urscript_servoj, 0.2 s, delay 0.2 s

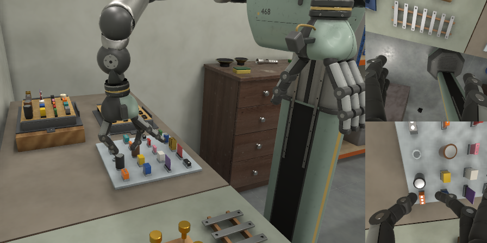R joints 89 11 -112 68 -71 11 -23, 588 -76 74, -7 1 -100, -99 15 7, 30, tips 0 -25 145, 23 101 131, 0 23 146, -23 101 131. L joints 141 60 -134 132 -77 19 -115, 399 313 272, 0 1 -100, 0 -100 -1, 126, tips 0 76 145, 23 -74 147, 0 -74 147, -23 -74 147. Torso joints 791. Base. Camera 860 598 433, -52 -77 -37, -84 55 3
servoj([1.5584, 0.1890, -1.9508, 1.1800, -1.2350, 0.1890, -0.4032]) # right
rq_move(194) # right
set_thumb([0.000, -0.025, 0.145]) # right
set_index([0.023, 0.101, 0.131]) # right
set_middle([0.000, 0.023, 0.146]) # right
set_ring([-0.023, 0.101, 0.131]) # right
servoj([2.4553, 1.0389, -2.3310, 2.2973, -1.3384, 0.3255, -2.0104]) # left
rq_move(0) # left
set_thumb([0.000, 0.076, 0.145]) # left
set_index([0.023, -0.074, 0.147]) # left
set_middle([0.000, -0.074, 0.147]) # left
set_ring([-0.023, -0.074, 0.147]) # left
set_torso([0.791])
set_base([0.000, 0.000, 0.0000])

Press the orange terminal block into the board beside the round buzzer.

servoj([1.4982, 0.0262, -1.9944, 0.9305, -1.2050, 0.2392, -0.4687]) # right
set_index([0.023, 0.103, 0.129]) # right
set_ring([-0.023, 0.103, 0.129]) # right
servoj([2.4549, 1.0368, -2.3294, 2.2988, -1.3372, 0.3267, -2.0067]) # left
set_base([0.000, 0.000, -0.0002])
